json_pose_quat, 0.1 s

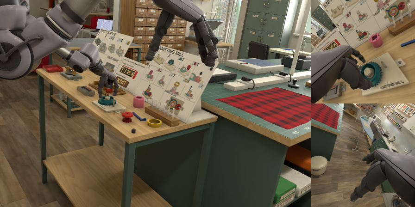R 429 -279 389, 1 0 -100, 100 0 1, 96, tips 15 -12 123, 26 105 124, 5 106 125, -16 106 122, -40 102 103. L 272 460 55, -1 0 -100, -76 -65 1, 41, tips 15 -8 125, 24 -83 126, 5 -45 62, -12 -43 56, -28 -40 50. Base. Camera 302 -865 496, 14 93 -33, 99 -12 9
{"right": {"position": [0.429, -0.279, 0.389], "rotation": [0.004, 0.709, 0.705, 0.004], "gripper": 0.096, "thumb": [0.015, -0.012, 0.123], "index": [0.026, 0.105, 0.124], "middle": [0.005, 0.106, 0.125], "ring": [-0.016, 0.106, 0.122], "little": [-0.040, 0.102, 0.103]}, "left": {"position": [0.272, 0.460, 0.055], "rotation": [0.001, 0.907, -0.420, -0.004], "gripper": 0.041, "thumb": [0.015, -0.008, 0.125], "index": [0.024, -0.083, 0.126], "middle": [0.005, -0.045, 0.062], "ring": [-0.012, -0.043, 0.056], "little": [-0.028, -0.040, 0.050]}, "base": [0.000, 0.000, 0.000]}

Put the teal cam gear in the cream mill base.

{"left": {"position": [0.277, 0.450, 0.069], "rotation": [0.000, 0.874, -0.485, -0.005], "gripper": 0.049, "thumb": [0.016, -0.002, 0.125], "index": [0.025, -0.089, 0.126], "middle": [0.005, -0.044, 0.069], "ring": [-0.012, -0.042, 0.061], "little": [-0.027, -0.038, 0.056]}}
